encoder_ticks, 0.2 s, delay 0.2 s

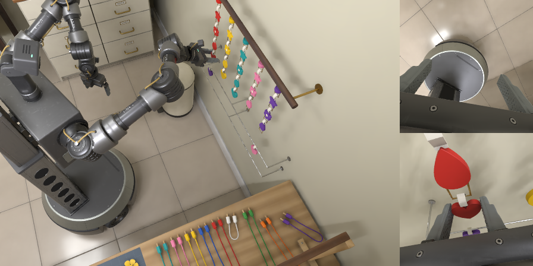R joints 110 15 -114 74 -66 -37 -12, 793 -237 929, 82 -33 -47, -38 -93 0, 45. L joints 114 10 -117 141 -57 -1 -122, 330 121 746, 0 0 -100, 39 -92 0, 110. Torso joints 528. Base. Camera -25 -883 2085, 36 30 -88, 70 -71 4
3299,2217,754,2885,1297,1624,1906,45,3350,2159,715,3650,1396,2038,659,110,528,0,0,2048

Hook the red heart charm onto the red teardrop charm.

3296,2217,754,2886,1297,1622,1908,55,3350,2159,715,3650,1396,2038,659,110,528,0,0,2048
